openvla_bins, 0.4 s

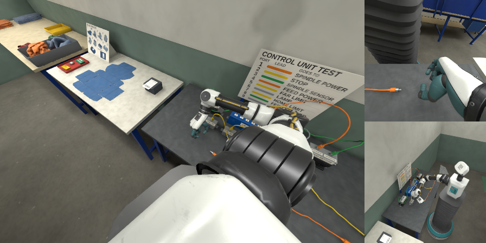R 106 82 686, 24 79 56, -87 44 -24, 15, tips 17 25 107, 17 67 108, 6 43 74, -10 41 66, -21 39 60. Base. Head -39 55. Camera 730, 0 -57 -82

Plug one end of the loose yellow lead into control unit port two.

127 127 129 128 129 128 37 128 128 128 128 128 127 128 128 128 128 128 128 128 128 128 99 117 106 128 128
